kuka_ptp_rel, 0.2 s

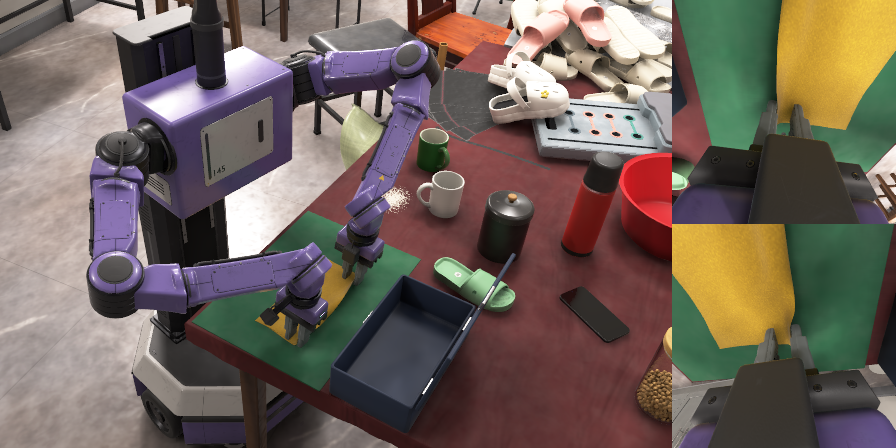R joints 77 43 92 106 -63 -108 -1, 451 -138 17, -9 -1 -100, 98 16 -9, 21. L joints 115 23 50 110 -51 -66 8, 414 76 17, -9 -2 -100, -98 -17 9, 21. Torso joints 593. Base. Camera 1109 -799 1114, -50 58 -65, 73 68 4

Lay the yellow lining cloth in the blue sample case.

R: PTP_REL {A1 0.17, A2 0.64, A3 -0.28, A4 1.02, A5 0.13, A6 0.21, A7 0.73}
R: GRIP(10.6)
L: PTP_REL {A1 0.33, A2 -0.14, A3 -0.21, A4 0.97, A5 -0.57, A6 0.71, A7 0.83}
L: GRIP(10.8)
